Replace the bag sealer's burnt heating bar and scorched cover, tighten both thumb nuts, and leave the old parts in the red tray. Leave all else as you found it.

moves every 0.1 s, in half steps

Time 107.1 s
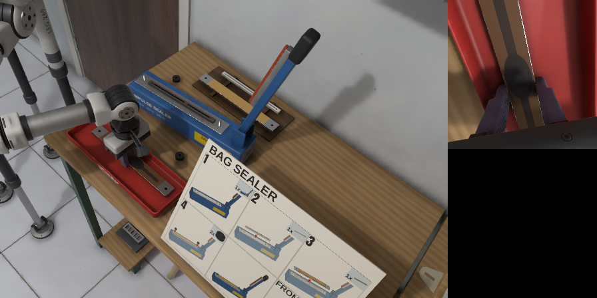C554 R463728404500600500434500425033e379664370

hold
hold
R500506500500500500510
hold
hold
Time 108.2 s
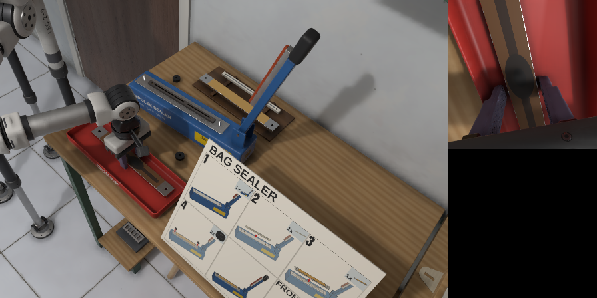C554 R463728404500600500434500425043e380664370

R501480502
R502458506
R506440515500500500491
R514434540500498500500
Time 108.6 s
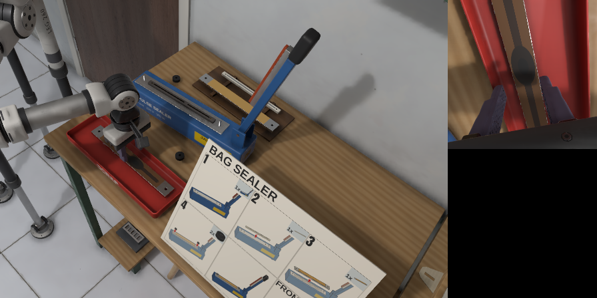C554 R464719406500600500434500425043e380660370

R524436570500494500500
R531442595500492500500
R536446608500492500500e604480504
R540450616500492500500e617480511
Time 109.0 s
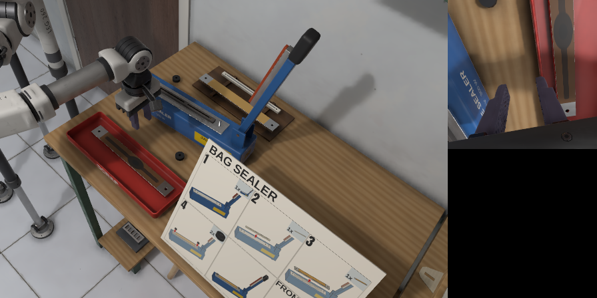C554 R470708425500600499438500422034e396654369

R541454618502492501500e624470524
R540464616502492501500e624472534
R538470608502494499500
R530484583500496500500
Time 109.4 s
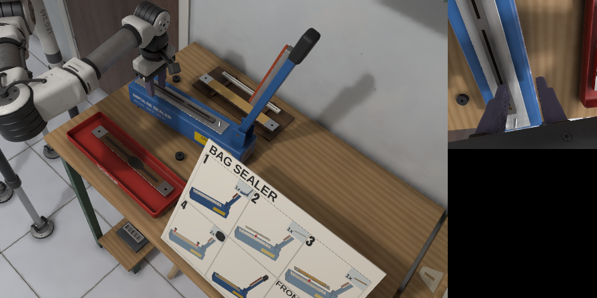C554 R478701448500600500441500419034e420649375

R520492555500496500500
R511498526
hold
hold
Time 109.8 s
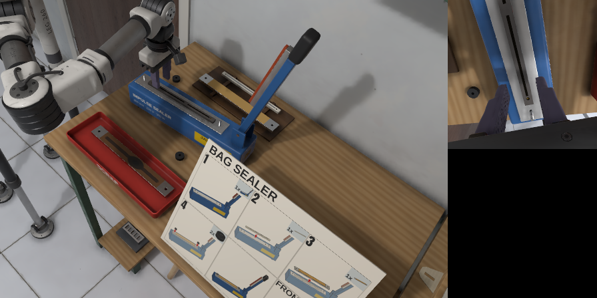C554 R480700453500600499443499418034e428647379

hold
hold
R509502494
R519504485
R536506472
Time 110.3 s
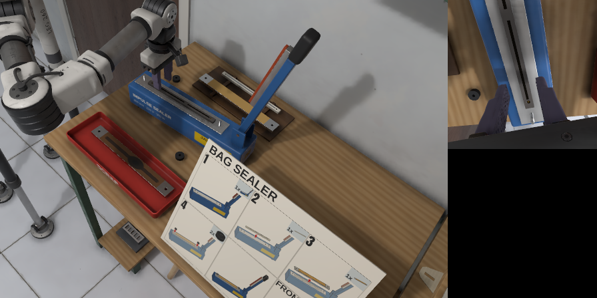C554 R482701451500600500443500418034e428648379

R548508463500502500500
R553512459
R550518462
R537524474
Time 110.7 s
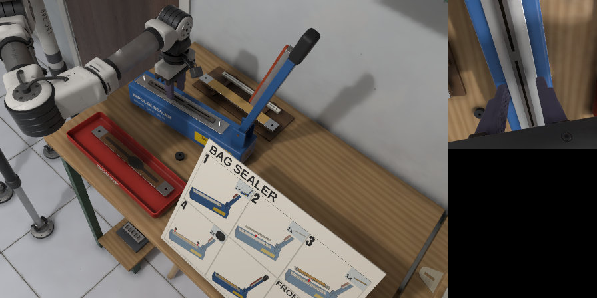C554 R492703444499600500442499419034e429649379

R521526484
R507524494499500498500
R502516499
R500508500
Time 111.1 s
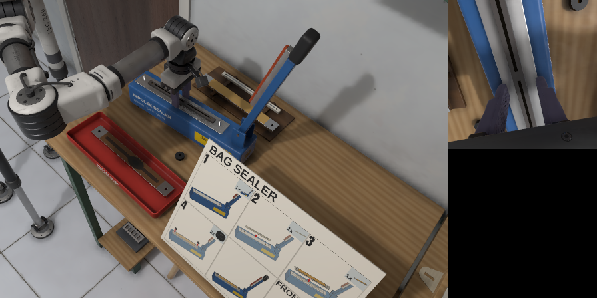C554 R494707442500600500442500419034e429652379

hold
hold
R500500500500500500466
hold
hold
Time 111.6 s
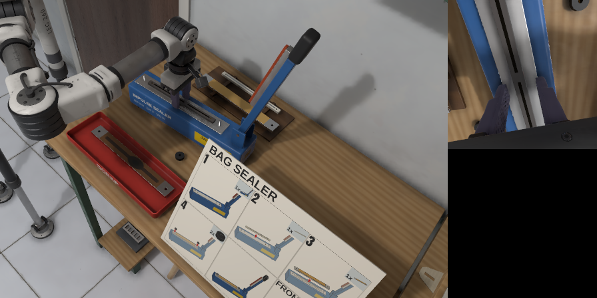C554 R494708442500600500442500419030e429652379

hold
hold
hold
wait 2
R498488501
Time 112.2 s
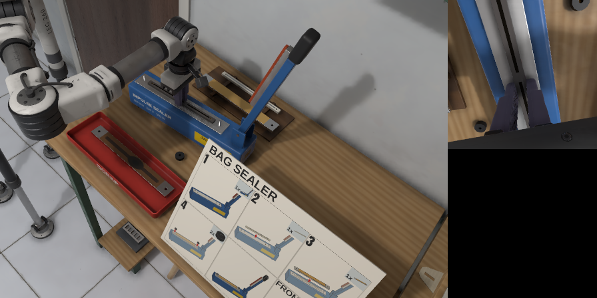C554 R495708442500600500442500419013e429652379

R498476499
R491460490
R482458478500502500500
R458478451500504500500
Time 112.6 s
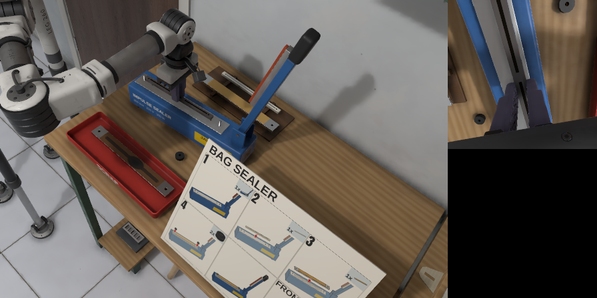C554 R492701439500600500441500419013e427649378

R437508425500506500500
R422532407500506500500
R416542398501506502500e367536466
R413546396501506502500
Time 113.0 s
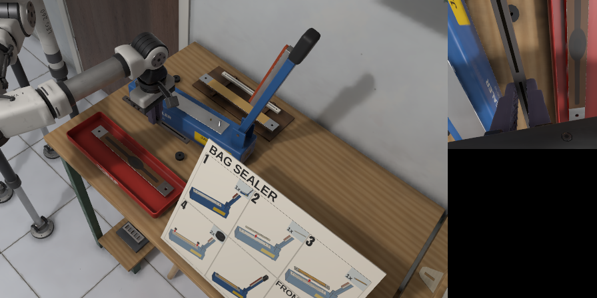C554 R479706423500600500438500421013e404652371

R413546395500508500500
R414544398498508501500
R420540405498506501500
R438532427501504502500
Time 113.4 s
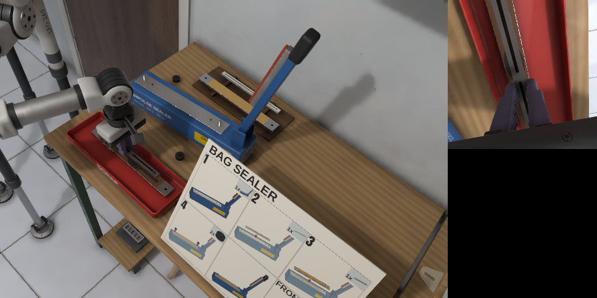C554 R460716401500600500434500425013e377658370

R458522451
R481510476498502501500
R494504491
hold
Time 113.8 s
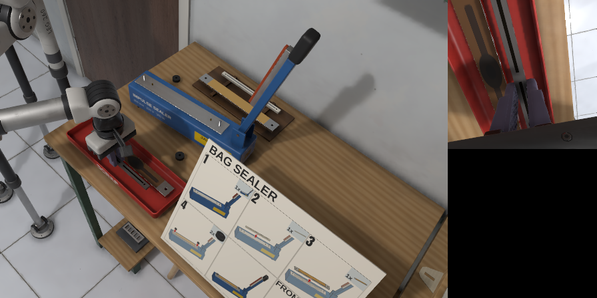C554 R456718396500600500433500425013e369659372

hold
R500498500
hold
hold
hold
R500498500
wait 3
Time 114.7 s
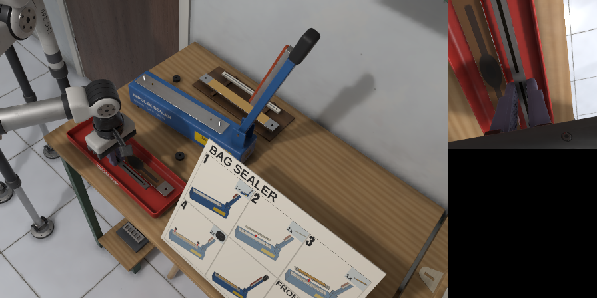C554 R456717396500600500433500425013e369659372

R499506498
R499512498
R499524498
R499532498
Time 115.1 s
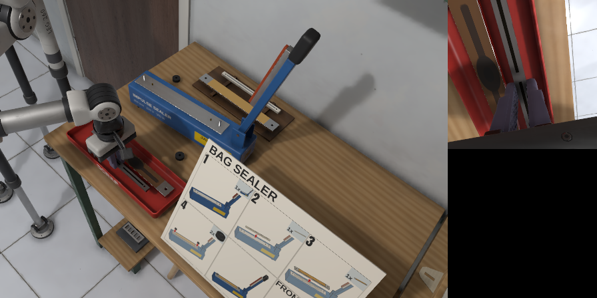C554 R456721396500600500433500425013e369660372

R500538500
R500536500e501524502
R500530500e501522502
R498522501
